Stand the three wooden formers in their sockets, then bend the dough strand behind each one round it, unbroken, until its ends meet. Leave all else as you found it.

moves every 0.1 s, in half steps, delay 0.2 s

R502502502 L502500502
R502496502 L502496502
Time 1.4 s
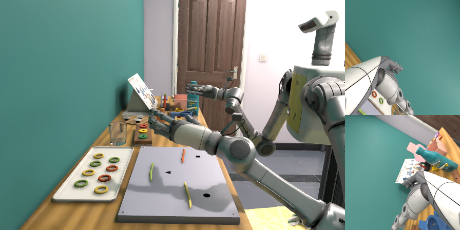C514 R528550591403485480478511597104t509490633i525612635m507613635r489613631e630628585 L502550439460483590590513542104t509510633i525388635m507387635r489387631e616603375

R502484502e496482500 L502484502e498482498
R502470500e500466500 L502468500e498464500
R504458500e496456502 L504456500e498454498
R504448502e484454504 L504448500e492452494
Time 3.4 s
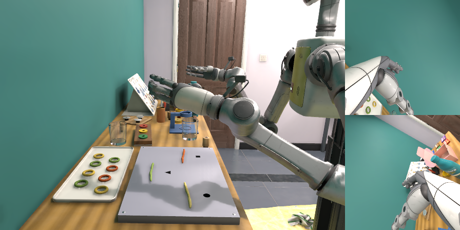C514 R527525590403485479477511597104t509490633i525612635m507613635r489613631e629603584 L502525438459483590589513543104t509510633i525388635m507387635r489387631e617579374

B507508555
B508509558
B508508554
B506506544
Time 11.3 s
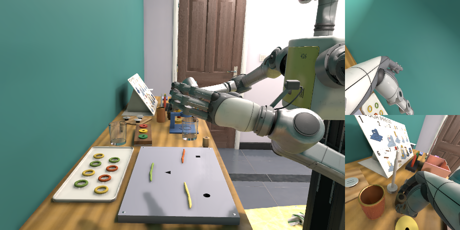C514 R500596632463593494485500599026t515528634i526570636m507570635r489544572e607551637 L516525399439483577576513563104t509510633i525388635m507387635r489387631e643578365

Rt502522493i499490497m499491496r500500497
Rt502520493r500500497
Rt502520493i498487496m500489496r500500497
Rt502520493r500500497
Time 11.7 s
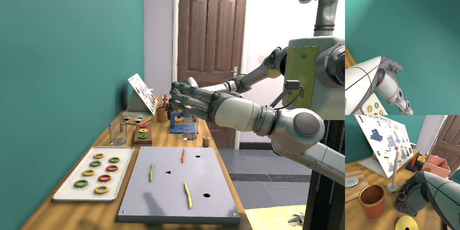C514 R500596632463593494485500599022t516532634i526571636m506570635r489544568e607551637 L516525399439483577576513563104t509510633i525388635m507387635r489387631e643578365

Rt501520494r500500497
Rt501521494r500501497
Rt501521494i499488497m500491497r500501497
Rt502521494r500501497
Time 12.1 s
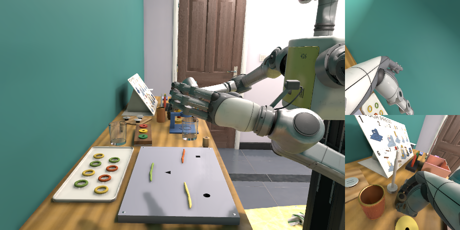C514 R500596632463593494485500599022t515532634i525570635m507569635r489544564e607551637 L516525399439483577576513563104t509510633i525388635m507387635r489387631e643578364

R504502500t501521493
Rt501521493m499490496r500501498
Rt501521493r500502499
Rt501521493
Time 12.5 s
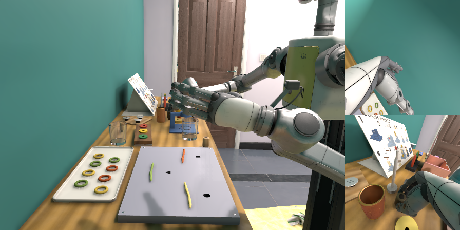C514 R500596632463593494485500599022t516532634i527570636m507569635r489545561e608551637 L516525399439483577576513563104t509510633i525388635m507387635r489387631e643578364

Rt501521493
R502496500t501521493i497488496
R502482500t501521493
R502460498t501521493
R504438494500498498500t501521493e490462514
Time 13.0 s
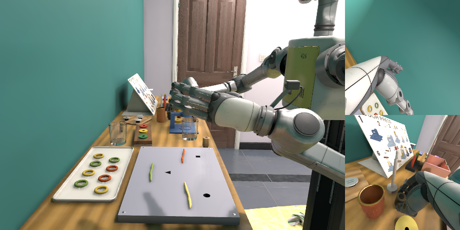C514 R501595632463593494485500599022t516532634i526570636m506569635r489547560e608551638 L516525399439483577576513563104t509510633i525388635m507387635r489387631e643578365

R508428480498492494500t501521493
R517428456496482488500t501521493
R523436436494474484500t501521493
R527446428492470484500t501521493
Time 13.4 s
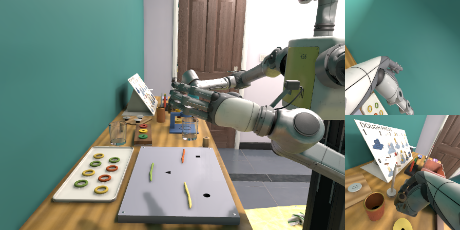C514 R502582629466594492481501598021t516532634i526570635m506569635r489547560e606542641 L516525399439483577576513563104t509510633i525388635m507387635r489387631e642579364

R525456422490468484500t501521493
R521466412490468488500t501521493e480478500
R516476402492468492500t501521493
R510482396492470494500t501521493
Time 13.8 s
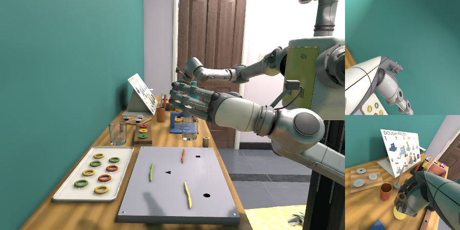C514 R507571612480596480460510591021t516532634i526570635m506569635r489547560e604536642 L516525399439483577576513563104t509510633i525388635m507387635r489387631e642579364

R504488394492474496500t501521493
R502492394492476498500t500521493
R502496392492476500500t500521493
R500498392494478500500t500521493
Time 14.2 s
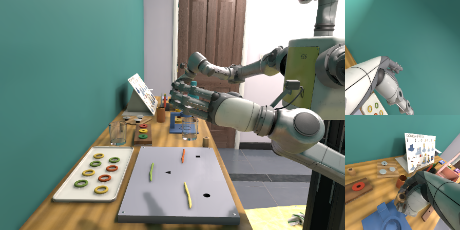C514 R509567589488595472443516580021t516532634i526570635m506569635r489547560e595540638 L516525399439483577576513563104t509510633i525388635m507387635r489387631e642579364

R498500394494478500500t500521493e437522459
R498502394494478502500t500520493e439522455
R498502394494480502500t500520493e437524449
R496502394496482502500t500521493e435524443
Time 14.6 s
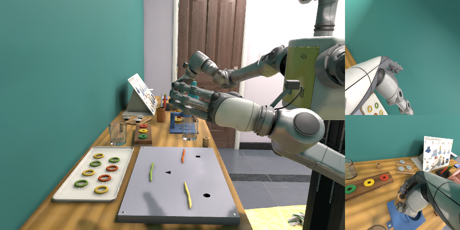C514 R509566565493594467430519569021t516532634i526570635m506569635r489547560e582546629 L516525399439483577576513563104t509510633i525388635m507387635r489387631e642579365

R494504394496482502500t500521494m501492497e437520441
R494504394496482504500t500521494e437498449
R496506394496482504500t500521494e439490449
R498506396496482502500t500521493e445502443
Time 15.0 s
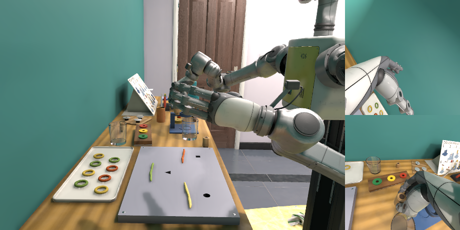C514 R508567542496593464421519558022t515532634i526570635m507569635r489547560e567549617 L516525399439483577576513563104t509510633i525388635m507387635r489387631e643579365

R498506396496480502500t500521493
R498506396496480504500t500521493
R498506394496480506500t500521493
R500508396496478506500t500521493
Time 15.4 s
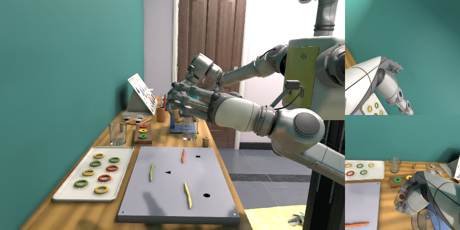C514 R507568518500593462413518545022t515532634i526570635m507569635r489547560e556551602 L516525399439483577576513563104t509510633i525388635m507387635r489387631e643579365

R502508396496476504500t500521493e465504431
R504510396496476504500t500521493e467500433
R506510396496476506500t500521493e471502430
R508510398496474506500t500521493e477502430
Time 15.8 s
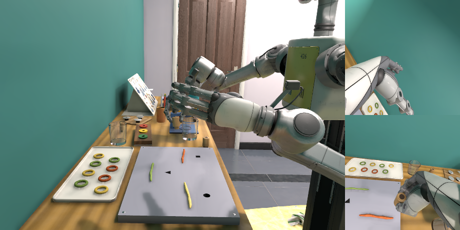C514 R507570495504592461406516530022t515532634i526570635m507569635r489547560e548552586 L516525399439483577576513563104t509510633i525388635m507387635r489387631e643579365

R510512398498472508500t500521493e481502432
R514514398498470508500t500521493e483500432
R518514398496470508500t500521493e485500436
R524516402496468508500t499521493e489500438
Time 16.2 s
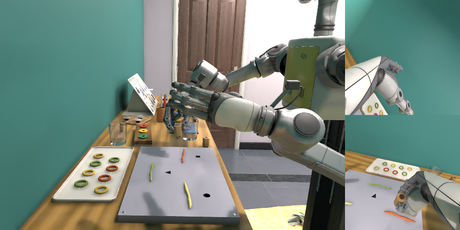C514 R509572471507592461401512509022t515532634i526570635m507569635r489547560e543552570 L516525399439483577576513563104t509510633i525388635m507387635r489387631e643578365

R528520404498466508500t499521493e493502440
R530522405498464508500t499521493e495500440
R532524407498466508500t499521493e497500440
R532528407498468508500t499521493e501502438
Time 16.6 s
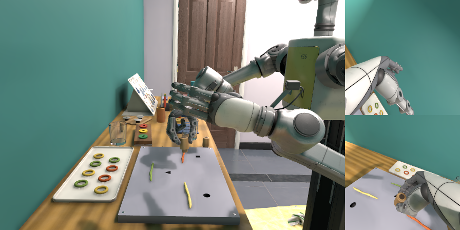C514 R514576449512592463401506484022t515532634i526570635m507569635r489547560e541552556 L516525399439483577576513563104t509510633i525388635m507387635r489387631e643579365

R531530411498472508500t499521493e503502436
R527534424498478506500t499521493e507506442
R523534442498486504500t499521493e509508454
R515526462t499521493
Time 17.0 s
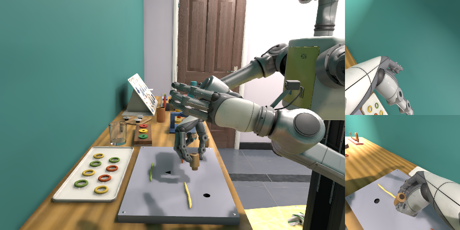C514 R521582429515593467407501462022t515532634i526570635m507569635r489547560e541553542 L516525399439483577576513563104t509510633i525388635m507387635r489387631e642579364

R508518480t499521493
R504510494498500500500t499521493
Rt499521493
Rt499521493
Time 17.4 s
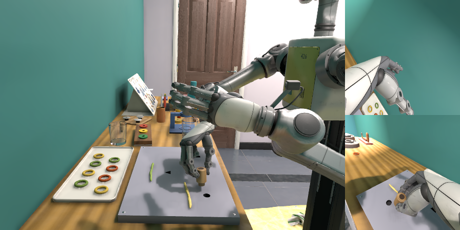C514 R524587420515593467409500458022t515532634i526570635m507569635r489547560e543554537 L516525399439483577576513563104t509510633i525388635m507387635r489387631e642579364

Rt499521493
Rt499521493
Rt499521493
Rt499521493
R502500504t499521493
Rt499521493
Rt499521493
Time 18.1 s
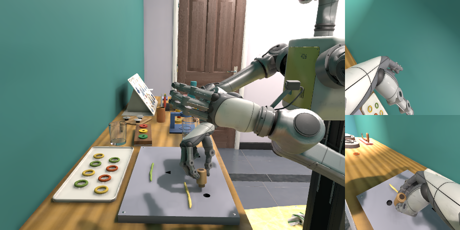C514 R523587421515593466409500458022t515532634i526570635m507569635r489547560e543554537 L516525399439483577576513563104t509510633i525388635m507387635r489387631e642579364

Rt499521493
Rt499521493
R504502498t499521493
R506502494502500500500t499521493
R506502492t499521493
R506502492502500502500t499521493
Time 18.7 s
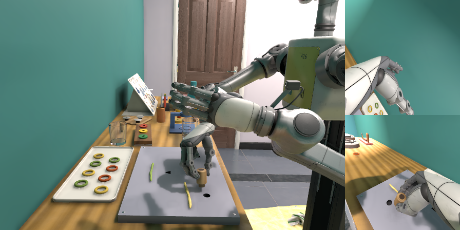C514 R524588420516593467409500458022t515532634i526570635m507569635r489547560e543554536 L516525399439483577576513563104t509510633i525388635m507387635r489387631e642579364

R508502492504500502500t499521493
R508502492t499521493
R506502494502500502500t499521493
R506502494502500502500t499521493
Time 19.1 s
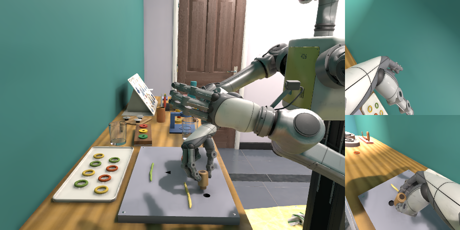C514 R525588418515594469409501458022t515532634i526570635m507569635r489547560e544554533 L516525399439483577576513563104t509510633i525388635m507387635r489387631e642579364

R506502492502500502500t499521493
R508502492502500502500t499521493
R508502492502500502500t499521493
R506502492502500502500t499521493
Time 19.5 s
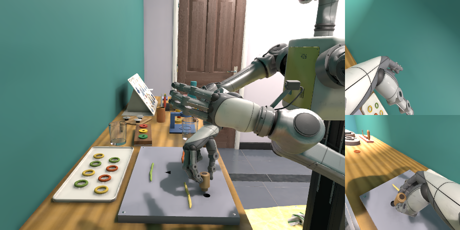C514 R526588416514595471409500458022t515532634i526570635m507569635r489547560e544553531 L516525399439483577576513563104t509510633i525388635m507387635r489387631e642579364

R506502492502500502500t499521493
R506502492502500502500t499521493
R506504494502500500500t499521493
R504506496502500500500t499520493
